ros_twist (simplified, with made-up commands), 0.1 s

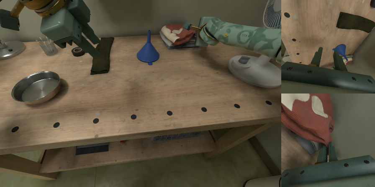R 839 -288 958, 90 -14 -41, 40 -4 91, 6. L 512 124 1065, 38 -26 -89, 92 10 37, 34. Base. Head 0 50. Camera 203 0 1237, 64 0 -77, 0 -100 0

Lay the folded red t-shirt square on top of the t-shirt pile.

right_twist: {linear: {x: -0.025, y: 0.040, z: -0.008}, angular: {x: 0.01, y: -0.03, z: -0.16}}
right_gripper: {position: 0.005}
left_twist: {linear: {x: 0.000, y: 0.000, z: 0.000}, angular: {x: 0.00, y: 0.00, z: 0.00}}
left_gripper: {position: 0.034}
cmd_vel: {linear: {x: 0.000, y: 0.000}, angular: {z: 0.00}}
head: {pan: 0.00, tilt: 0.00}
